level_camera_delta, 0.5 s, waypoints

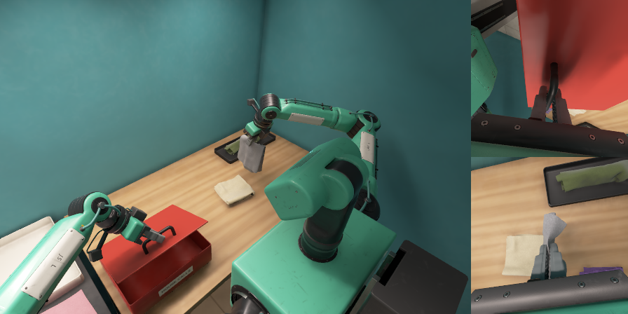R 83 640 940, -26 93 28, 73 0 68, 4. L -194 653 476, 59 77 22, -66 31 68, 10. Base. Camera 841, 2 61 79, 100 -3 0

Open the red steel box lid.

R501500500500500500499 L425417578478500479498 B500500500
